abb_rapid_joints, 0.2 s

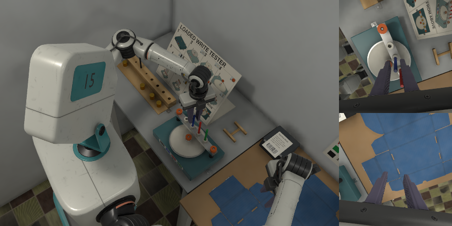R joints 123 53 -119 87 -71 89 -126, 497 -349 1040, 1 1 -100, -43 -90 -1, 40. L joints 104 19 -99 85 -77 87 -36, 489 61 994, 0 -1 -100, 98 -18 1, 24. Torso joints 370. Base. Camera 41 -422 1997, 31 46 -83, 85 -53 2
T_ROB_R: MoveAbsJ [122.8,53.1,-118.7,86.8,-70.7,89.2,-125.5], vmax, fine, tool0;
T_ROB_R: g_MoveTo 39.7;
T_ROB_L: MoveAbsJ [103.7,19.3,-98.5,85.1,-76.8,86.8,-36.0], vmax, fine, tool0;
T_ROB_L: g_MoveTo 24.1;
Set_torso [369.5];
Set_base [0.0,0.0,0.0];

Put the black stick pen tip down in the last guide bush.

T_ROB_L: MoveAbsJ [104.9,19.2,-97.7,84.5,-75.8,88.2,-36.2], vmax, fine, tool0;
